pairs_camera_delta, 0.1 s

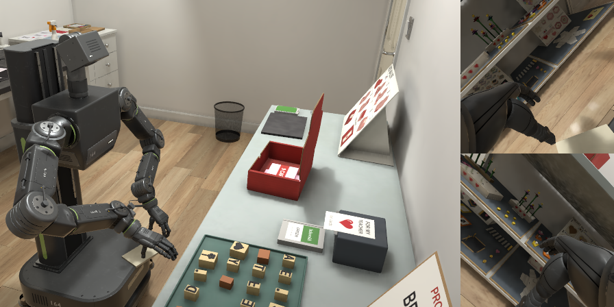R -231 334 1325, 22 90 38, 95 -12 -28, 81, tips 12 -19 100, 18 97 100, 3 97 101, -11 98 98, -24 94 81. L -302 331 1676, -13 90 41, -89 -30 36, 59, tips 13 -3 107, 20 -74 105, 5 -75 105, -8 -33 55, -18 -33 50. Base. Camera 1430, 5 -90 -44

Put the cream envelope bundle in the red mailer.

R: thumb thumb_x=+0 thumb_y=+0 thumb_z=-1 index index_x=+0 index_y=+0 index_z=-1 middle middle_x=+0 middle_y=-1 middle_z=+1 ring ring_x=+0 ring_y=+0 ring_z=+0 little little_x=+0 little_y=+1 little_z=-1 | L: position x=+6 y=+2 z=+16 rotation rx=+0.6 ry=-11.5 rz=+3.1 grip=-9 thumb thumb_x=+0 thumb_y=-2 thumb_z=-2 index index_x=+0 index_y=+5 index_z=+0 middle middle_x=+0 middle_y=+9 middle_z=+0 ring ring_x=+0 ring_y=+0 ring_z=+0 little little_x=+0 little_y=+0 little_z=+0 | base forward=+0 left=+0 turn_left=+0.0
